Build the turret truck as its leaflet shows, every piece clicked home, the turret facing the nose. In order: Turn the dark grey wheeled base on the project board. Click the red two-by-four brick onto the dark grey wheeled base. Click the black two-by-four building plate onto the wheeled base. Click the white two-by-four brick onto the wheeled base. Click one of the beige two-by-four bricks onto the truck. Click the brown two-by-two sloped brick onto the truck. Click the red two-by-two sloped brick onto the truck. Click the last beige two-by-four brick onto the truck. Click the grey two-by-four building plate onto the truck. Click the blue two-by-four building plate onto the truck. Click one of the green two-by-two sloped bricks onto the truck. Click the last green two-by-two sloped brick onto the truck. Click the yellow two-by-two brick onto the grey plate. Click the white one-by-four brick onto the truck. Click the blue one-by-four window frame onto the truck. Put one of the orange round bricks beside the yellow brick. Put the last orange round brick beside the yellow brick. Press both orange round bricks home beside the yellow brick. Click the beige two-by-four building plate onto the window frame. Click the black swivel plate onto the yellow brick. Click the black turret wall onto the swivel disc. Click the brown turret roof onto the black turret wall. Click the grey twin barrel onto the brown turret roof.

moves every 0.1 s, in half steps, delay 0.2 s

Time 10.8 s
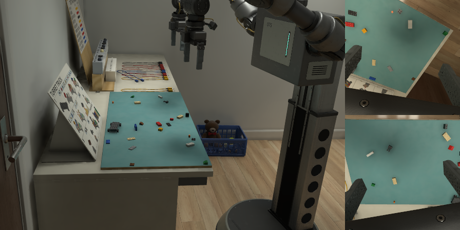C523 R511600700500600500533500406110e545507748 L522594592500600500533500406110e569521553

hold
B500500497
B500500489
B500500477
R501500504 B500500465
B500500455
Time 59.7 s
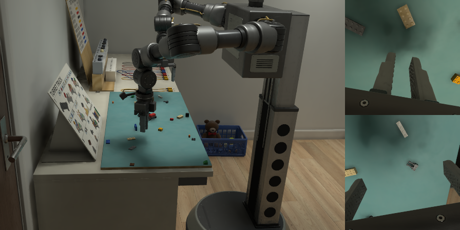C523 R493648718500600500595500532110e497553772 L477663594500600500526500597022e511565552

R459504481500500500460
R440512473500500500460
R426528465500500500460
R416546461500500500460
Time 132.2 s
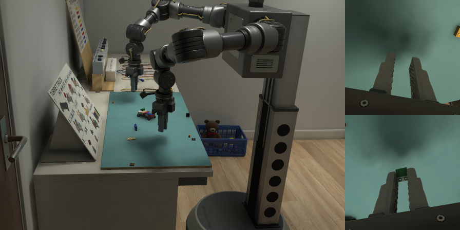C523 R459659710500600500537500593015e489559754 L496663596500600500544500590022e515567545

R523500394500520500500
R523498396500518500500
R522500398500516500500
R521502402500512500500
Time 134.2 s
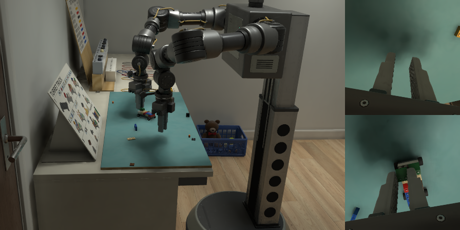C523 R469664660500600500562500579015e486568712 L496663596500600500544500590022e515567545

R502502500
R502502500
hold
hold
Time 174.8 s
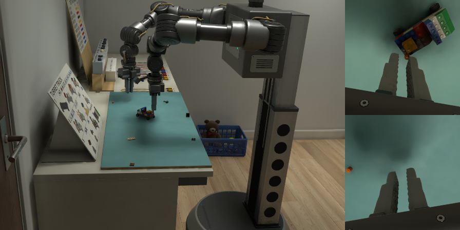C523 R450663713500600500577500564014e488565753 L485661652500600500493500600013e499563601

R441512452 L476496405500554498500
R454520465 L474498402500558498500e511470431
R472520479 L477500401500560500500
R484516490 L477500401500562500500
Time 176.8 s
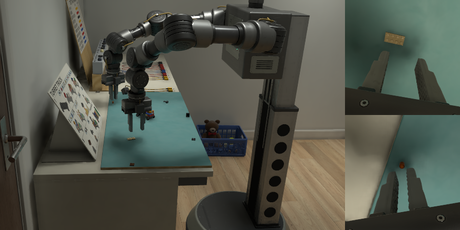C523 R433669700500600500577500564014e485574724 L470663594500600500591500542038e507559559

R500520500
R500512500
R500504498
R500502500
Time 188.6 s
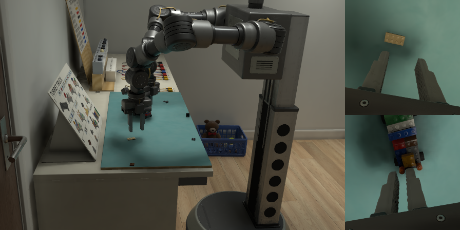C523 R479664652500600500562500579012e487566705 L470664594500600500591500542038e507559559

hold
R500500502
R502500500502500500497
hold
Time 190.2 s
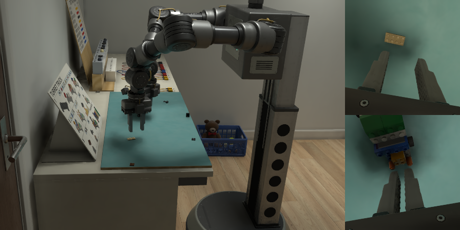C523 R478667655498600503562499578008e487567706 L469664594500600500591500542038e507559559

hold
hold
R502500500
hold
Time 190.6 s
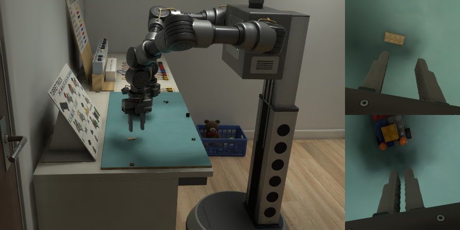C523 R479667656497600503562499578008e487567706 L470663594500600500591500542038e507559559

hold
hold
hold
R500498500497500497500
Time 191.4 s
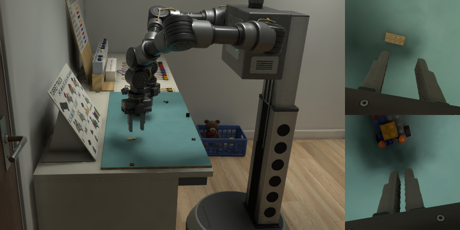C523 R479667655500600501562500578010e487567708 L470664594500600500591500542038e507559559

R500492500
hold
hold
hold
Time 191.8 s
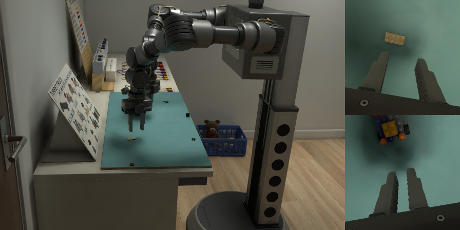C523 R479663655500600501562500578014e487565708 L470663594500600500591500542038e507559559

hold
R500500500
R498500500
hold
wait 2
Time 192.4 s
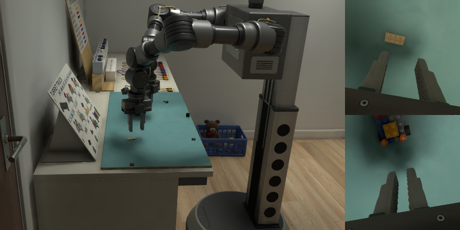C523 R479663656500600501562500578014e487565708 L470663594500600500591500542038e507559559

R490498508
R477498520
R463498529
R458500532
R466500525
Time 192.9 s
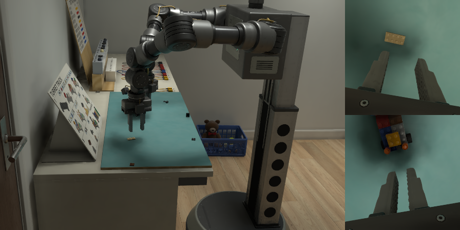C523 R476663658500600501562500578014e486565710 L470663594500600500591500542038e507559559

R475502519
hold
hold
hold
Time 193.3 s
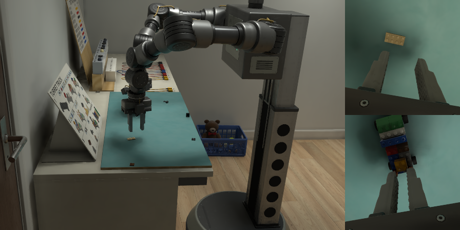C523 R469663663500600500562500578014e486565714 L470663594500600500591500542038e507559559

R500500502502498502500
R499500504503496505495
R500500502503498505500
hold
R500500500
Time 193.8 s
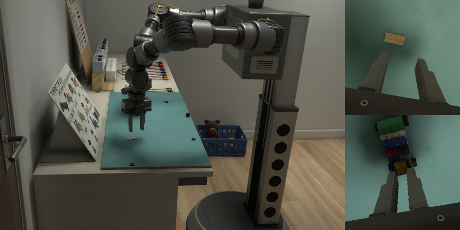C523 R469664663498600501561500579014e486564713 L470663594500600500591500542038e507559559

R500502500
R500508500
R500512500
R500516500e502502492
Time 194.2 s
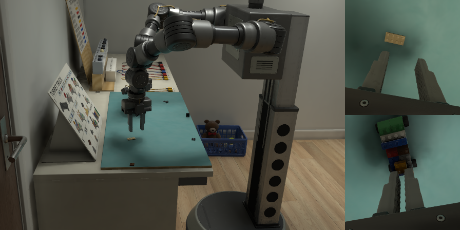C523 R469664663497600502561500579008e486564713 L470663594500600500591500542038e507559559

R500518500e499506494
R502520500
R500520502
hold
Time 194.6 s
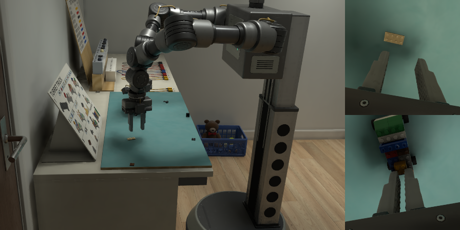C523 R469665663497600502561500579008e486564712 L470663594500600500591500542038e507559559

hold
hold
hold
R502498500
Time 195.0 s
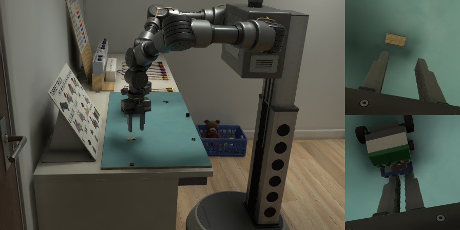C523 R468668664497600502561500579008e486566712 L469664594500600500591500542038e507559559

R500498500
hold
hold
hold
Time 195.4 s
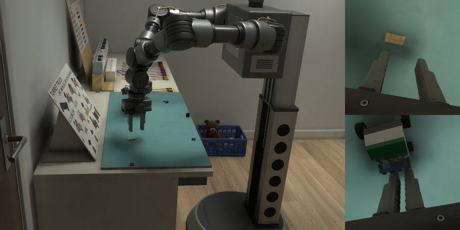C523 R469667663497600502561500579008e486566712 L470664594500600500591500542038e507559559

hold
hold
hold
hold
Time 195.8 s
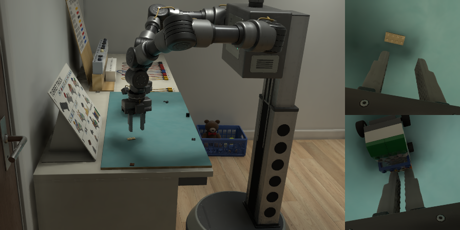C523 R469667663497600502561500579008e486566712 L470663594500600500591500542038e507559559

hold
hold
hold
hold
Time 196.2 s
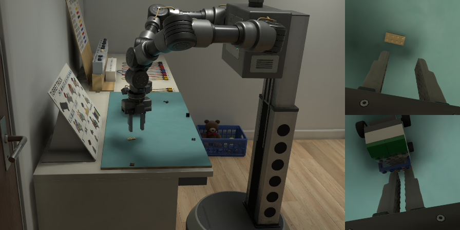C523 R469667663497600502561500579008e486566712 L470663594500600500591500542038e507559559

hold
hold
R502498500
hold
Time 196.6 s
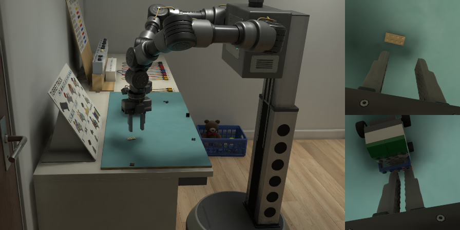C523 R469667663497600502561500579008e486566712 L470663594500600500591500542038e507559559

R500496500
R500494500
R500494500
R500494500
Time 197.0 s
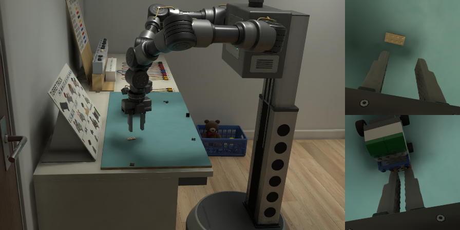C523 R469666663497600502561500579008e486566712 L470663594500600500591500542038e507559559

hold
R500496500
R500496500
hold
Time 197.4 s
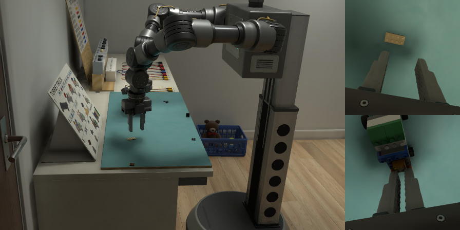C523 R469665663497600502561500579008e486565712 L470663594500600500591500542038e507559559

R500498500
R500498500
hold
R500500500
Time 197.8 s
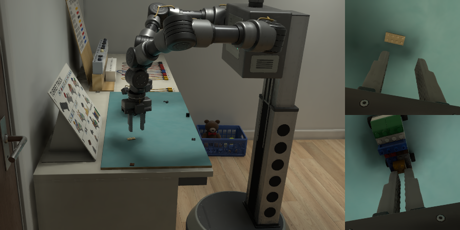C523 R469665663497600502561500579008e486564713 L470663594500600500591500542038e507559559

R500498500
hold
hold
hold
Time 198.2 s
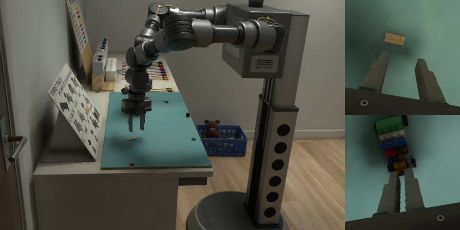C523 R469664663497600502561500579008e486564713 L470664594500600500591500542038e507559559

R500498500
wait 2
R502498500
R502496500
R500494500
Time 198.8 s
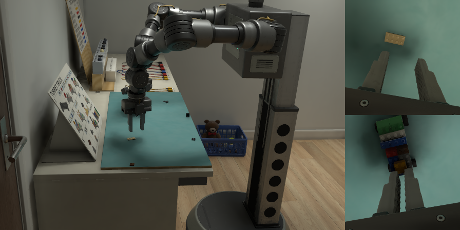C523 R469664663497600502561500579008e486564713 L470663594500600500591500542038e507559559

hold
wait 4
R498502500
hold
hold
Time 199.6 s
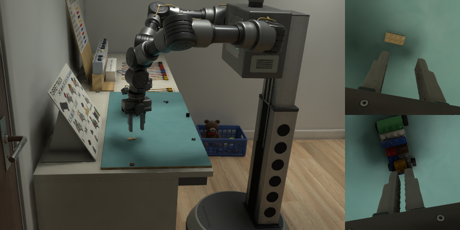C523 R469663663497600502561500579008e486563713 L470663594500600500591500542038e507559559

hold
R497500503
R492502507
R495504505
R498506502
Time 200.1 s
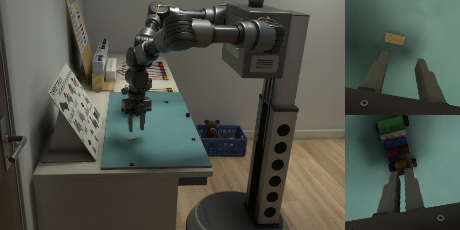C523 R468663664497600502561500579008e486563713 L470663594500600500591500542038e507559559

R500506500
R500506500
R500508500
R500508500498498498500
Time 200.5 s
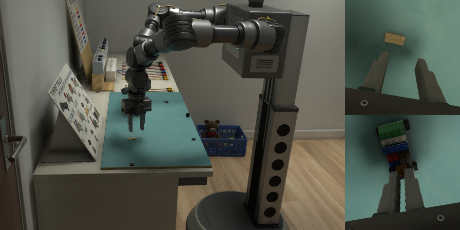C523 R468664664497600502561500579008e486564713 L470663594500600500591500542038e507559559

R500510500
R500510500500500500500
hold
hold
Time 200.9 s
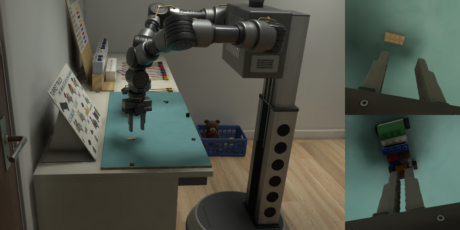C523 R468665664498600502561500579008e486564713 L470663594500600500591500542038e507559559

R500512502
R500516502
R500520502
R500522500
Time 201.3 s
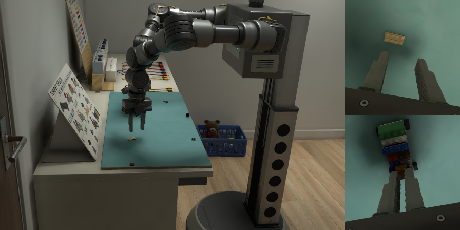C523 R468665664498600502561500579009e486565713 L470663594500600500591500542038e507559559

hold
hold
hold
hold
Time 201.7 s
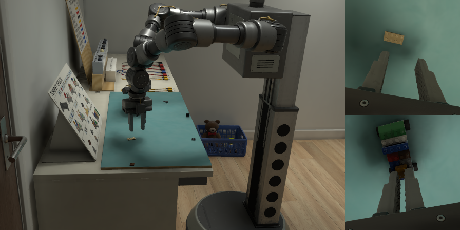C523 R468665664497600502561500579009e486565713 L470663594500600500591500542038e507559559

hold
R500516502498500498500
R500510500497500495500
R502508500
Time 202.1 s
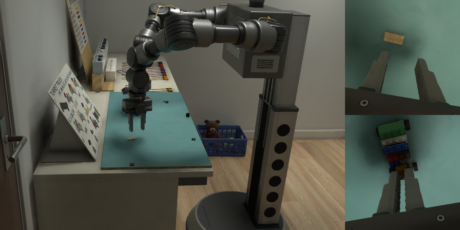C523 R468665664498600502561500579009e486565713 L470663594500600500591500542038e507559559

R505504497
R512504490
R522504484
R529504478
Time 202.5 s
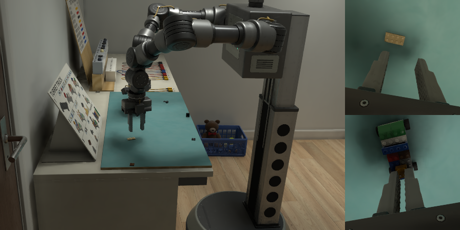C523 R468665664500600500561500579008e486565714 L470663594500600500591500542038e507559559

R535504473
R537504471
R537504473
R532504476
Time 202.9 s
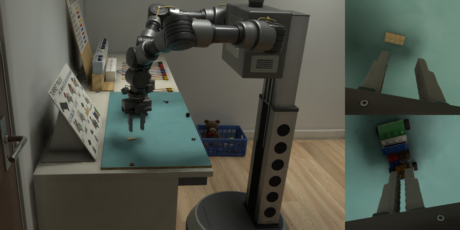C523 R474665659500600500561500579008e486565711 L470663594500600500591500542038e507559559

R527504481
R517504487
R510504492
R505504497
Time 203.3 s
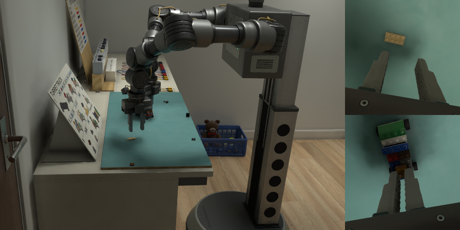C523 R480665654499600500561500579008e487566707 L470663594500600500591500542038e507559559

hold
hold
hold
R500502500
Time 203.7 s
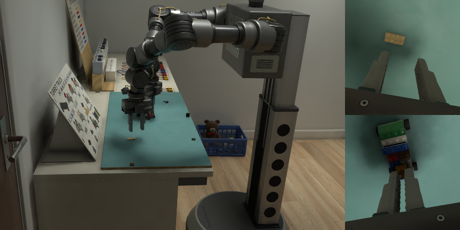C523 R482665653500600500561500579008e487566706 L470663594500600500591500542038e507559559

R502498500
R503486507 L491502502
R504474517500500500513e496472520 L485506505
R509468541500498500500 L477514509
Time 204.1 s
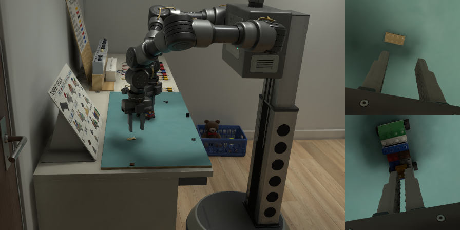C523 R482665653500600500561500579008e487566707 L470663594500600500591500542038e507559559

R517466565500496500500 L473520511
R522478587500494500500 L480518508
R525492600500492498500 L489514504
R526500606500490498500 L496506501
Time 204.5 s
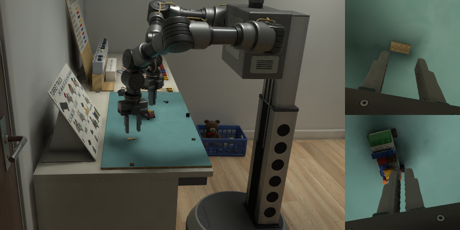C523 R484658661499600500560500580008e486560715 L465666595500600501591500542038e505562563

R526500606500488500500e505488599
R528500604500488500500
R530500605500488498500
R528500606500490498500
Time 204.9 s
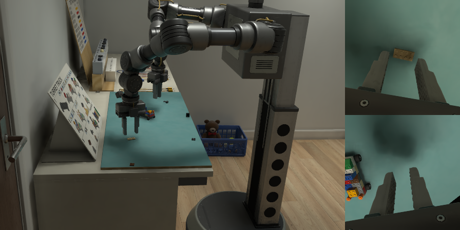C523 R489657683499600500554501584021e485558736 L464668596500600500591500542038e505564565

R526500606502490500500
R525502600502492500500
R524506589500494498500e535500585
R518518569500496498500
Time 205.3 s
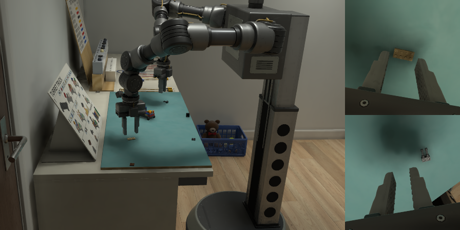C523 R495657705499600500547500588021e490557757 L464668596500600500591500542038e505564564

R513530552500496500500
R509528533
R504518517
R503508505
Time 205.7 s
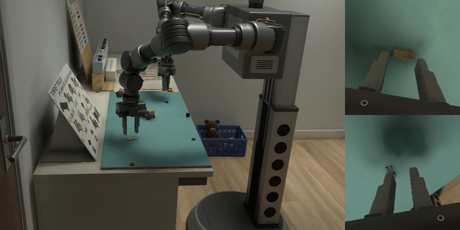C523 R499661721500600500544500590021e497560773 L464668596500600500591500542038e505564565

R502504500
R500500500
hold
hold
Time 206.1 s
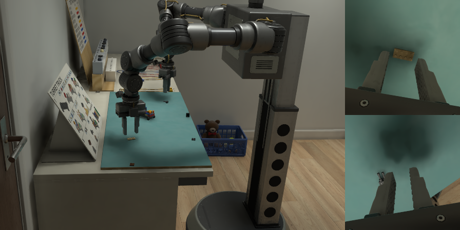C523 R500663723500600500543500590021e498562775 L464668596500600500591500542038e505563565

hold
L502510500
L503522503
L502528502
L502526500
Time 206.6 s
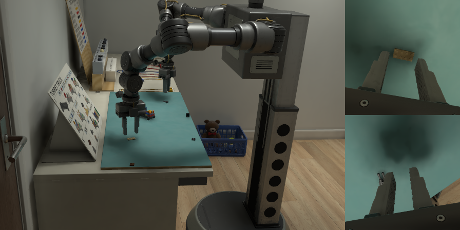C523 R500663723500600500543500590021e498562775 L464669596500600500591500542038e505564565

L500518500
L500512500
hold
hold
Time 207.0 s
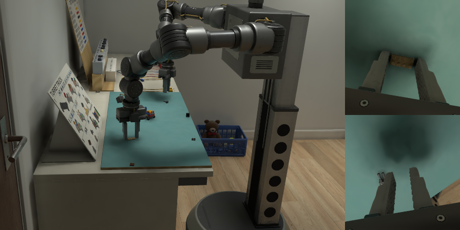C523 R500663723500600500543500590021e498562775 L464674596500600500591500542038e504568566

L500502498
L500502498500500500462
hold
hold
hold
